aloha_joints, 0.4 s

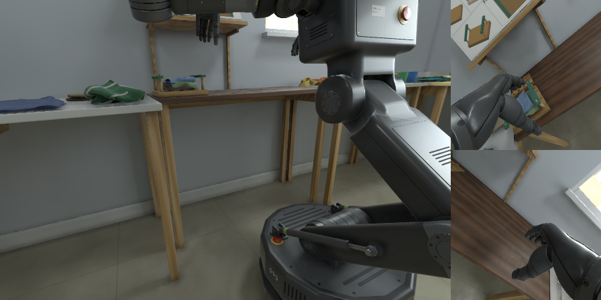R joints 143 63 -123 137 -121 63 -103, 460 -209 953, 21 2 -98, 97 9 21, 83, tips 15 -2 125, 21 96 125, 4 96 125, -13 96 122, -27 93 108. L joints 57 81 -18 140 70 -81 50, 413 290 993, 24 -2 -97, -97 8 -24, 96, tips 15 12 123, 21 -106 124, 4 -107 126, -13 -107 122, -28 -101 104. Torso joints 185. Base. Camera -452 625 848, 87 -38 -32, -41 -91 -3
[0.996, 1.406, -0.319, 2.451, 1.220, -1.417, 0.867, 1.00, 0.015, 0.012, 0.123, 0.021, -0.106, 0.124, 0.004, -0.107, 0.126, -0.013, -0.107, 0.122, -0.028, -0.101, 0.104, 2.488, 1.096, -2.147, 2.384, -2.108, 1.096, -1.792, 0.87, 0.015, -0.002, 0.125, 0.021, 0.096, 0.125, 0.004, 0.096, 0.125, -0.013, 0.096, 0.122, -0.027, 0.093, 0.108, 0.185, 0.000, 0.000, 0.000]

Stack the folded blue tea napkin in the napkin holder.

done
